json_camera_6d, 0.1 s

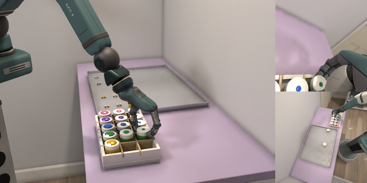R 21 115 912, 2 93 37, 87 17 -47, 33, tips 15 21 124, 21 68 125, 4 70 125. Base. Camera 504, -2 -93 -37
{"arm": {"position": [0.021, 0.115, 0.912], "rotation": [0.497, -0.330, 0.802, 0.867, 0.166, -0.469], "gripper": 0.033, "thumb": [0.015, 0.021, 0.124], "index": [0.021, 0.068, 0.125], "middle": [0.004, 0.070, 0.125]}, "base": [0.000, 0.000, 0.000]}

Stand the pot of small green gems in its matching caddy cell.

{"arm": {"position": [0.021, 0.118, 0.913], "rotation": [0.500, -0.326, 0.802, 0.866, 0.166, -0.472], "gripper": 0.018, "thumb": [0.016, 0.033, 0.122], "index": [0.020, 0.061, 0.124], "middle": [0.004, 0.066, 0.123]}, "base": [0.000, 0.000, 0.000]}
